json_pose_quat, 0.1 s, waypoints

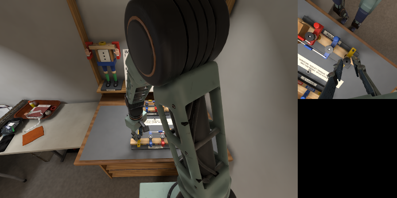R 342 187 984, -1 0 -100, -77 63 1, 33. Base. Camera 3 133 1588, 73 -2 -68, -2 -100 0
{"arm": {"position": [0.342, 0.187, 0.984], "rotation": [0.003, 0.429, -0.903, -0.003], "gripper": 0.033}, "base": [0.000, 0.000, 0.000]}

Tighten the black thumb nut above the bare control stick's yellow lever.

{"arm": {"position": [0.342, 0.187, 0.989], "rotation": [0.004, 0.569, -0.822, -0.002]}}
